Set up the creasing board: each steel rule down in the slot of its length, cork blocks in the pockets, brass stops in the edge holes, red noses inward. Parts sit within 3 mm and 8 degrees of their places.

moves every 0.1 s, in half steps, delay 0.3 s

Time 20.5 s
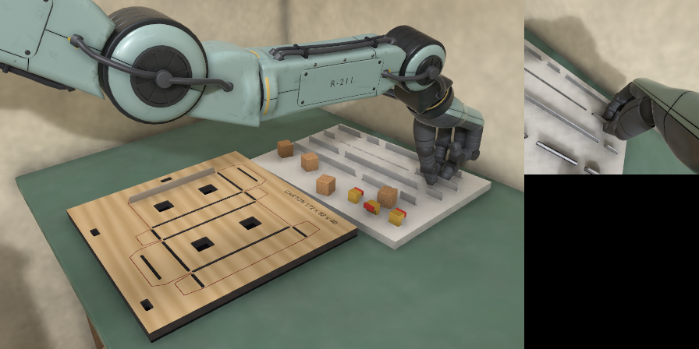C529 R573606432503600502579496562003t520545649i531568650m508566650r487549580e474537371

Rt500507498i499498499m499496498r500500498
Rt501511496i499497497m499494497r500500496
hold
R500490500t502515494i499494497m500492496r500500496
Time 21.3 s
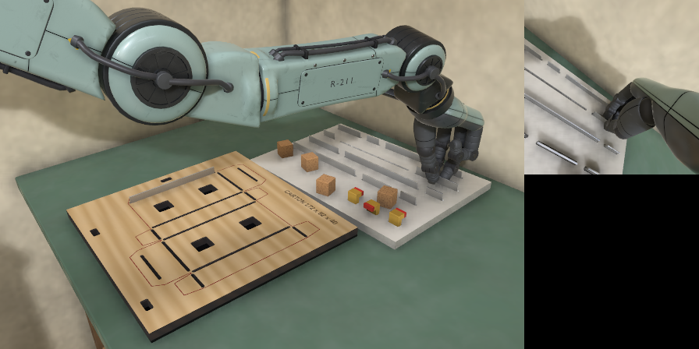C529 R573606432503600502579496562000t520548648i531565649m508564650r487549575e474538371

R443464505498502499500i498493498r500501497
R430480508r500501497
R416490511497500501500
R406498511497500501500
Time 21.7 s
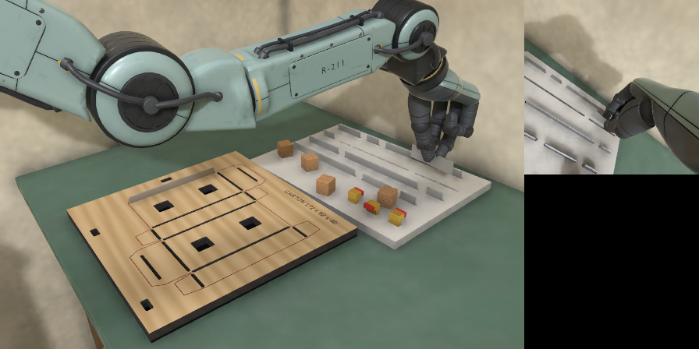C529 R567594433504600502579495561000t520549648i531565649m509564650r487550571e466548369

R398502511497502501500m498492496r500501498
R398500511497502501500
R398500511497500498500
R398502511
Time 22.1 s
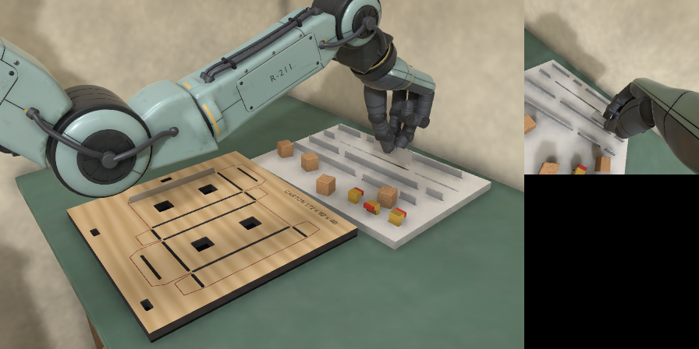C529 R551592434505600501579495561000t520548648i530565650m509564650r487550569e456558368

R397502510497500501500
R397502510497502501500
R398502511497502501500
R398502511
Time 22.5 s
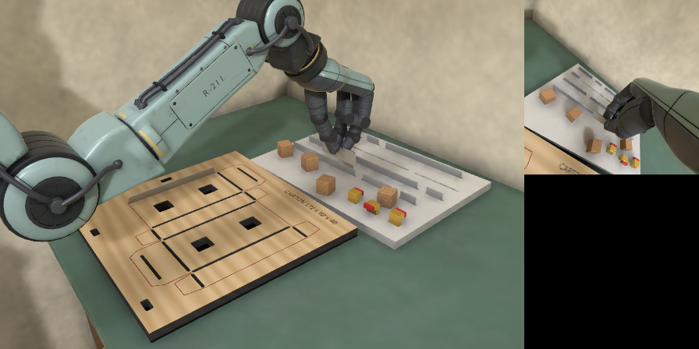C529 R526592436508600500580494560000t519548648i530565650m508564650r487551567e436570365

R398502511497500501500
R398504511
R408516511497502501500
R422530508498502499500
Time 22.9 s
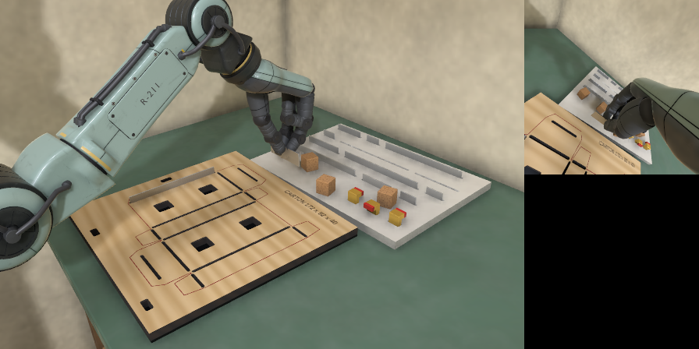C529 R506592438508600499581494559000t519548648i530565650m508564650r487551567e426575362

R451538505
R481538504
R496526502
R500510500
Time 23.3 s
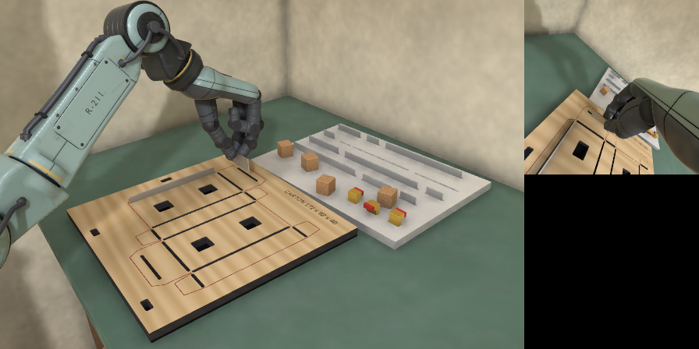C529 R486596440510599497581494558000t519548648i530565650m508564650r487551567e415578357

hold
hold
R500500500496492502500
R501502503496486502500
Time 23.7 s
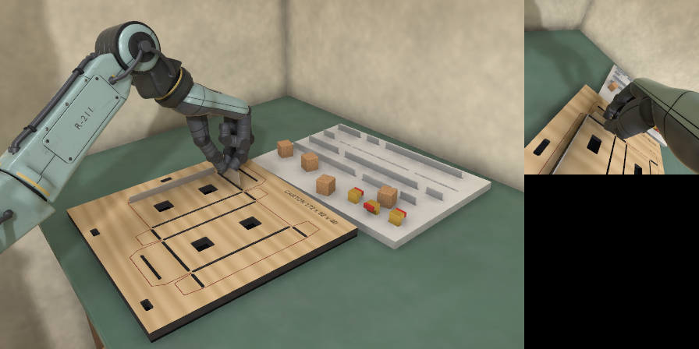C529 R484601440510600497581494558000t519548648i530565650m508564650r487551567e412579355

R502504504499490502500
R503504502
R503506502
R503508502
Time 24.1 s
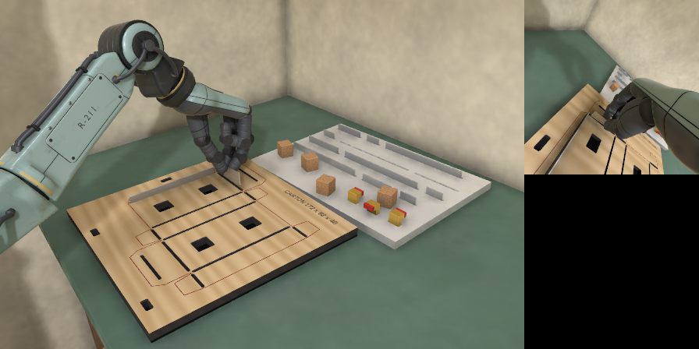C529 R484601440509600496578496562000t519548648i530565650m508564650r487551567e413579355

R501506503t500514495i499493497
R498506503
R497506501505500503500
R499506497508500506500
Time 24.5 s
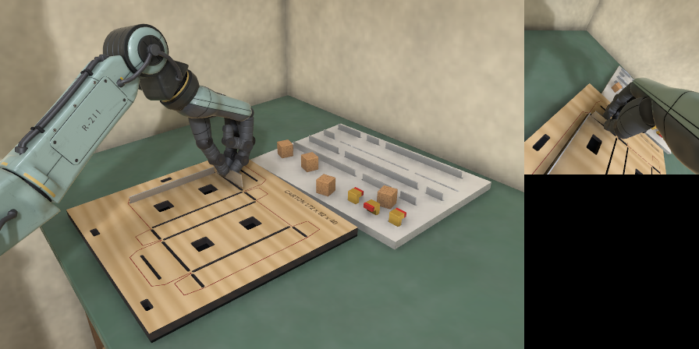C529 R484603441508600496577496564000t519548648i530565650m508564650r487551567e413579355

R499504497
hold
hold
hold
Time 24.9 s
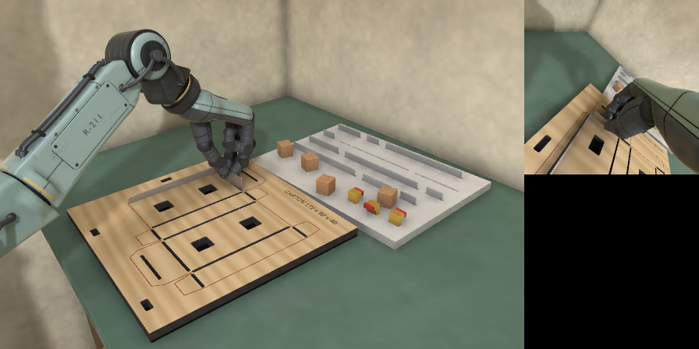C529 R484604441506600499577496563000t519548648i531565650m508564649r487551567e413579354

R501506498502500504500t501511497i499494498m500494498
R502510497506500506500t500504499i500498499m500498499
R502510497t500499500i500501500m500501500
hold
Ri500501500m500501500
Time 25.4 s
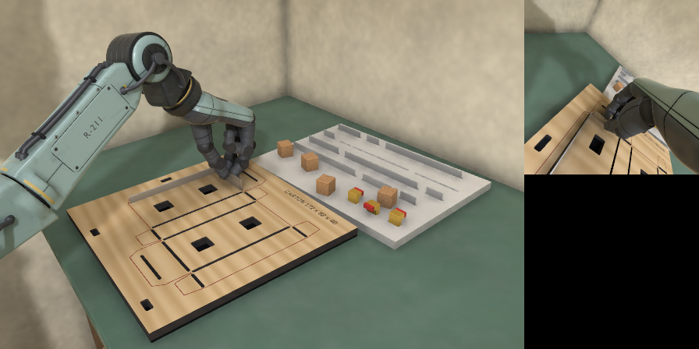C529 R484605441505600500577496563000t519548648i531565650m508564650r487551567e413579354

R500502500t500499500i500501500m500501500
Rt500497500i500503500m500503500
Rt500492500i500507500m500507500r500499504
Rt500490500m500507500r500498506
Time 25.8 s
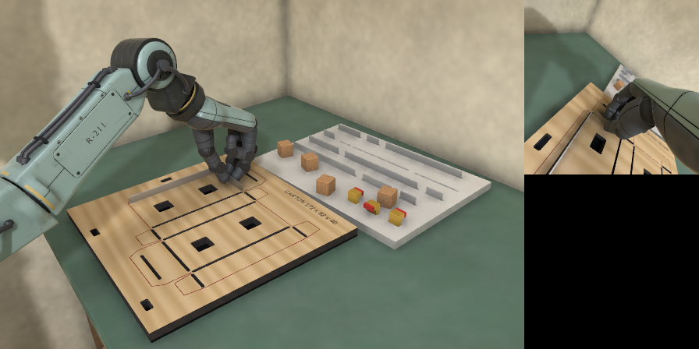C529 R484606441503600502577496563000t519547649i531567650m508565650r487551567e413580353

Rt500489500i500504500r500499506
R500496500t500491500r500499507
R500480500r500499506
R507462504t500499501r500499506
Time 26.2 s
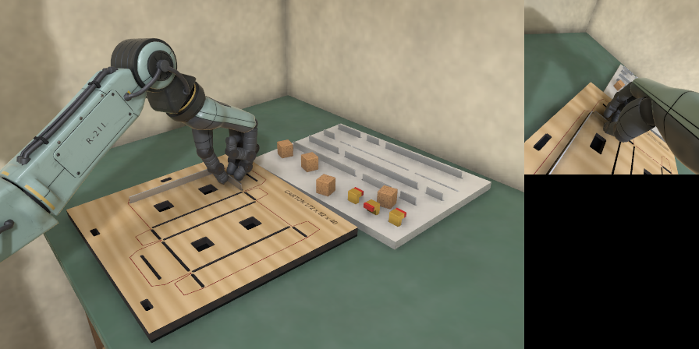C529 R484606441503600502577496563011t519542648i531573650m508571650r487550570e413580353

R530456520t500503501
R555460537t500504500
R575474550500502500500t500504500
R585490557
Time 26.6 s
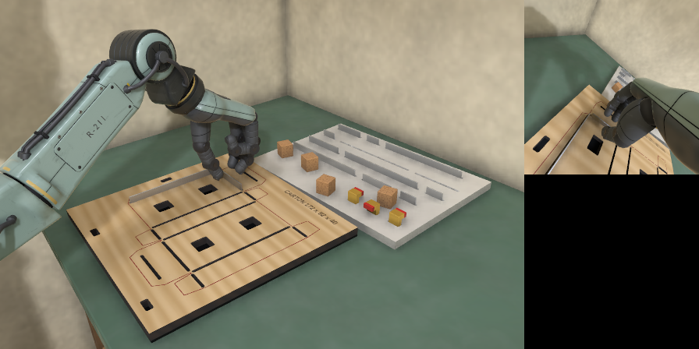C529 R485602441503600502577496563021t519534648i531574650m508573650r487549578e414579354

R588498559
R588498559
R589498558501502498500
R585502557
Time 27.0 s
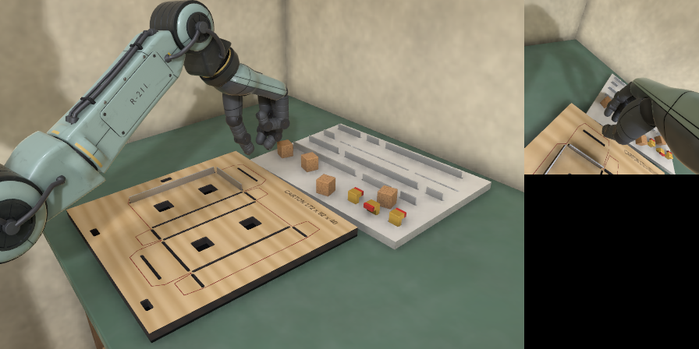C529 R500596451503600502578497563016t519538649i531574650m508573650r487549580e426573367

R578508552
R567516543
R543524529
R520530513501502498500
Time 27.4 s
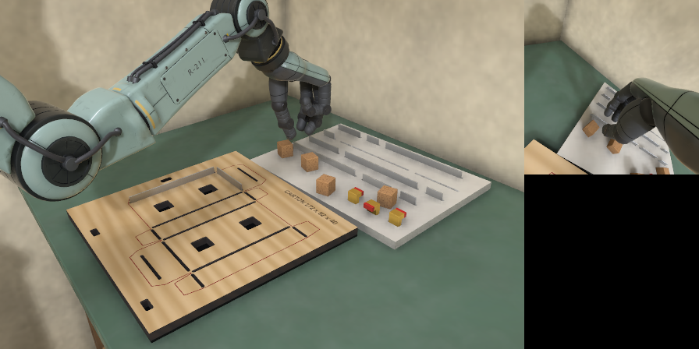C529 R519596464502600501578498562016t519539649i531574650m508573650r487549580e441561380

R507522504
R500510500
hold
hold
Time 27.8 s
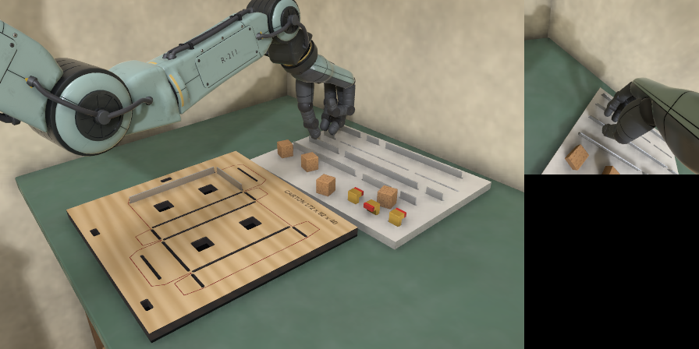C529 R529601471502600501579498562016t519539649i531574650m508573650r487549580e448552386

R502516501503500499500t500501500i500499500m500498500
R502530501t500505500i500496500m500495500
R501524498
Rt500505500i500495500m500495500
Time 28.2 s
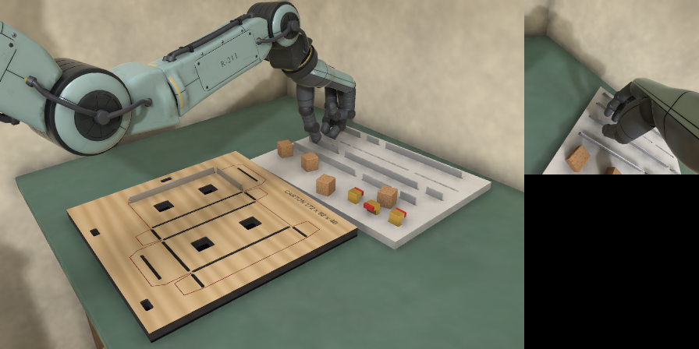C529 R530603471503600502579497561016t519539649i531574650m508573650r487549580e448553386

R500502500t500505500i500495500m500495500
Rt500505500i500495500m500495500
Rt500505500i500495500m500495500
Rm500499499
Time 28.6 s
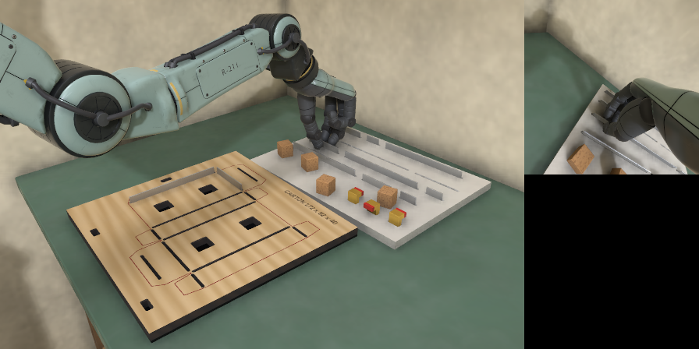C529 R530607471503600502579496561007t520543649i531570650m508568650r487549580e448553386

Rt500505498i499499499m500498498r500500499
Rt501509496i499498498m500497497r500500497
Rt501511496i499497498m500495498r500500496
Rt501510497
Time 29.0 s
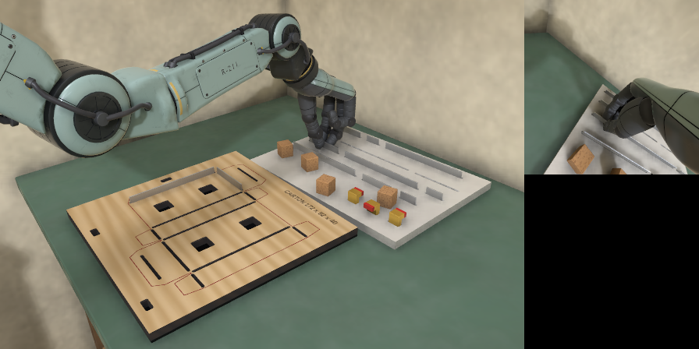C529 R530606472503600502579496561000t519546650i531565650m508564651r487549580e448553386

Rt501509497i499496499r500500497
R500490500t501513495i498494498m499493497r500500497
R500474500t502515494m499492496r500500497
R494452494i498493498r500501497
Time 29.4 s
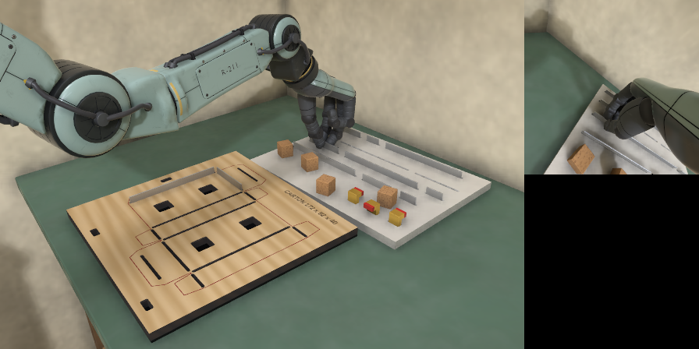C529 R530607471503600502579496561000t520548648i531565649m508564650r487549576e448553386

R485436480t502515495r500501497
R471442461498500499500r500501497
R458464445i499493497r500501497
R455484441497502501500r500501497
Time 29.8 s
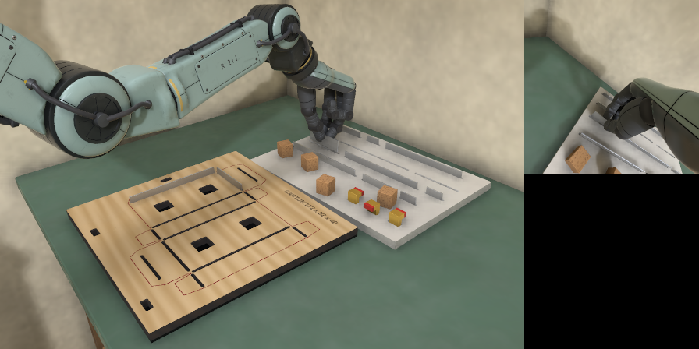C529 R529601471503600502579496561000t520548648i530565650m508564649r487549573e448553385

R475494466
R492498490
hold
hold
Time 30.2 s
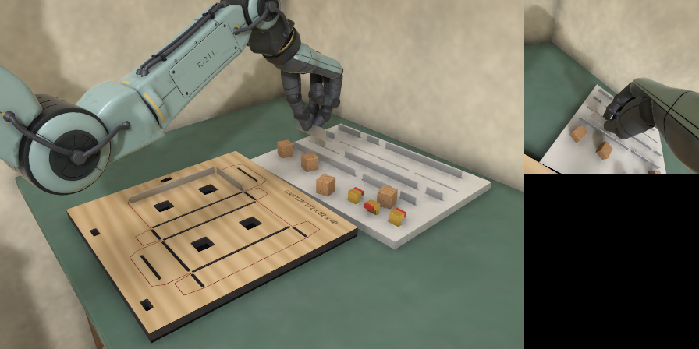C529 R521592460504600502579495561000t519548648i530565650m508564649r487550569e441562378

B498500500
B489500500
B476500500
B463500500
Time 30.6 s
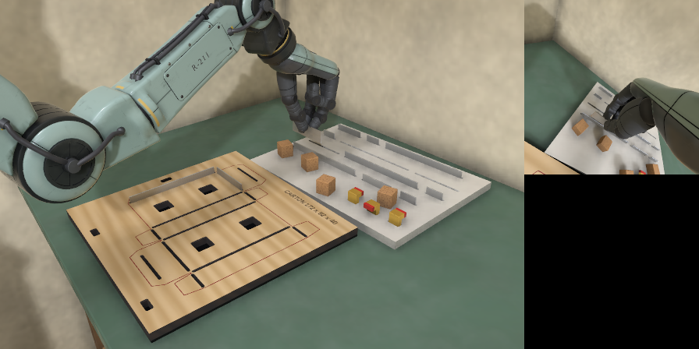C529 R520592459504600501579496561000t519548648i530565650m508564649r487551568e440562377

B457500500
B458500500
B466500501
R505506503500500500500 B479500501
